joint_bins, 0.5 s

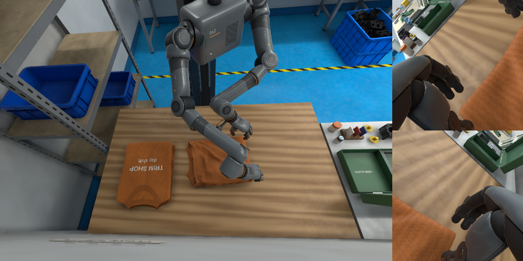R joints 39 34 -19 65 70 -72 -50, 672 -252 87, -1 0 -100, 50 86 0, 45, tips 17 16 123, 26 78 125, 6 78 125, -15 78 121. L joints 59 -3 -79 75 27 -108 126, 488 -150 91, 0 0 -100, -77 -64 -1, 45, tips 17 -16 124, 26 -77 125, 6 -77 125, -15 -78 121. Torso joints 672. Base. Camera 759 -529 957, -44 21 -87, 55 83 -8

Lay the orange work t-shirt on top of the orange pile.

129 122 124 123 124 134 128 119 128 128 128 128 128 128 128 128 128 128 128 128 139 124 121 111 154 130 155 120 128 128 128 128 128 128 128 128 128 128 128 128 129 128 128 128
